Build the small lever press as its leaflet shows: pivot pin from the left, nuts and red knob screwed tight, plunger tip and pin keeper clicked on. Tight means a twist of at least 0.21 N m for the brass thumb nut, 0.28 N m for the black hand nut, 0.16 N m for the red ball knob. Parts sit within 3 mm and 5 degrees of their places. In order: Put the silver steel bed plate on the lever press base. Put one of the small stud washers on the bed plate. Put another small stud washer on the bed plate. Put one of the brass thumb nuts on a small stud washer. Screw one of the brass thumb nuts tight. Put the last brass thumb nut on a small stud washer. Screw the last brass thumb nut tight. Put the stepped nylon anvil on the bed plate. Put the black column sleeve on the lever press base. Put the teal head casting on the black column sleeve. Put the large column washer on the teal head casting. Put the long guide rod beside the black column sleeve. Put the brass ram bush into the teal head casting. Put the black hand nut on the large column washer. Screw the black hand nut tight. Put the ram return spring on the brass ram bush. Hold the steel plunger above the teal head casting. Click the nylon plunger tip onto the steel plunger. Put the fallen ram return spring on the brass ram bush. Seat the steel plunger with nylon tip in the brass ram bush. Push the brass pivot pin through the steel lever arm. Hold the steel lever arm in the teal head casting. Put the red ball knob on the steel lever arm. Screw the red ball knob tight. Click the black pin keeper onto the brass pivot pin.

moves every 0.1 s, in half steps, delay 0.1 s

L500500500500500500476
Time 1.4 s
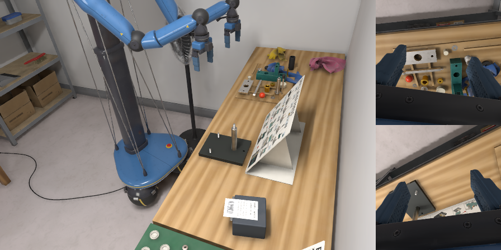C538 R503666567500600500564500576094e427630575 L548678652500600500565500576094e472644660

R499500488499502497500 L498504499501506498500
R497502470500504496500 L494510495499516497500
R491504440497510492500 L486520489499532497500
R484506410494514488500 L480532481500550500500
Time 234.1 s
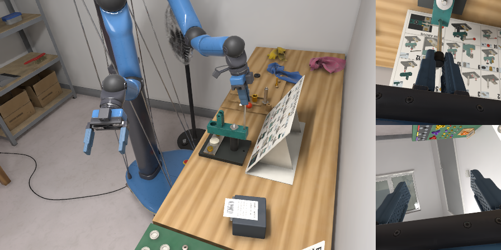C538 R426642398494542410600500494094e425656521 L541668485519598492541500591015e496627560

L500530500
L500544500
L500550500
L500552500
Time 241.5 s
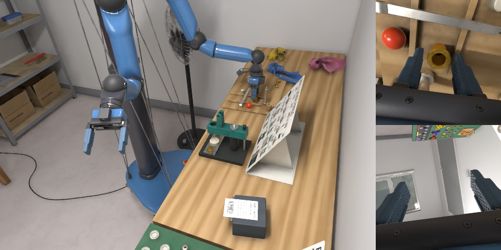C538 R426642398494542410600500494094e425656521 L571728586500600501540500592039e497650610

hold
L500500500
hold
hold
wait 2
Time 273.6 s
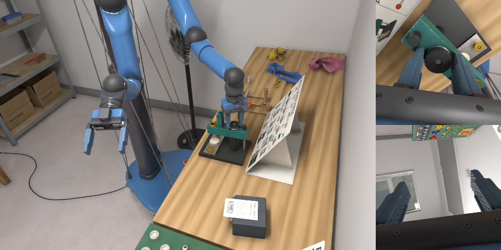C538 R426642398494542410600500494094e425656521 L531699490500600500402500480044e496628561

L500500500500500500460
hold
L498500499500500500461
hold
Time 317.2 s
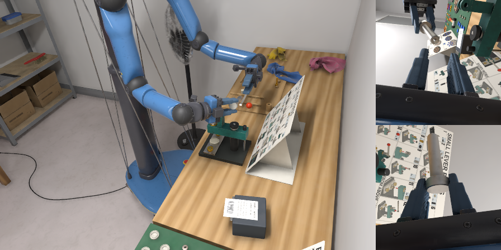C538 R530666480585528544517405527033e429656516 L547673520460510409513599506031e500649605

R449454467440510537500 L509546615524506451500
R449456467439510539500 L511550614524504450500
R449458467439510539500 L511552614525504452500
R449460464439508539500 L511556614524506454500
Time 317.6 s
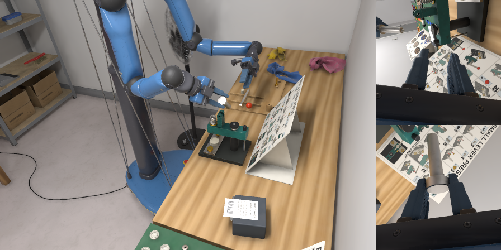C538 R518656473573567514545437564033e429656517 L549683545467540414546586522031e492652614

R449462464439508539500 L514560613523506453500
R450462465442508536500 L515562612524506451500
R458468471452508530500 L513562611524506454500
R469478481465506521500 L514566609524506454500
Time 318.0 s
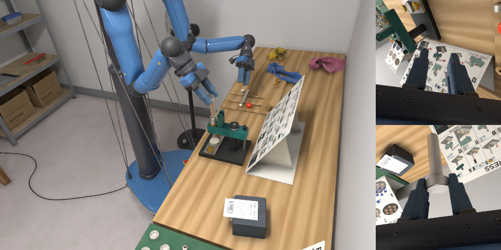C538 R507648464552582475561485578033e432655515 L552696570482563425574559533031e484654619

R483488489480502513500 L515568607523504453500
R495496496 L515570607522504455500
L515568603523504458500
L514566596522504459500
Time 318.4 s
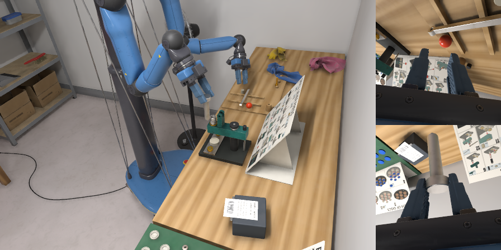C538 R504646462544582464563500578033e433655516 L555711594504577437589526537031e475656621

L511554579518504467500
L509538555514502476500
L507522532509502486500
L502510514
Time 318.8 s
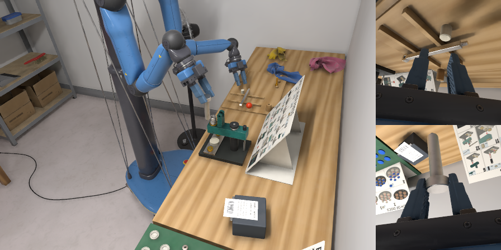C538 R504646462545582464563500578033e433655516 L557721609520582446593502537031e470656621

L501502503501500498500
L500500500
hold
L499506502501500498496
L502520501
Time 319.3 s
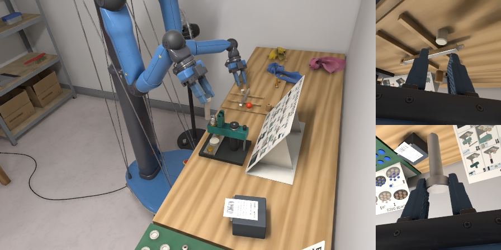C538 R504646462545582464563500578033e433655516 L557722610521582446593500537031e470656621

L502534501
L504542502
L502540501502498501500
L499530502
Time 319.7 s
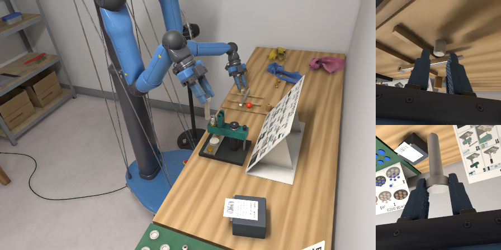C538 R504646462545582464563500578033e433655516 L557729610521582446593500537027e472656621

L499516502
hold
hold
L500498500500500500473
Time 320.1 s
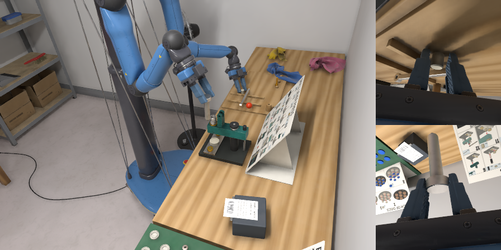C538 R504646462545582464563500578033e433655516 L557733610522582447593500537027e473656622

hold
hold
hold
hold
hold
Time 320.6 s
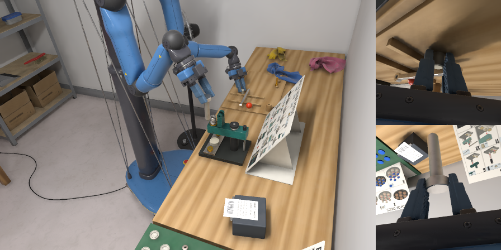C538 R504646462545582464563500578033e433655516 L558733610521582447593500537018e473656622

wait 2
L500488500
L499476502504502500500
L495478506521506502500
L492486512540510504500
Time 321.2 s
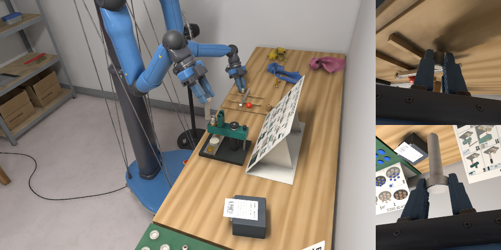C538 R504646462545582464563500578033e433655516 L558731610521583448593499537018e472656621

L490494515557514506500
L490500520566518505500
L491504522570520507500
L493502523572518508500
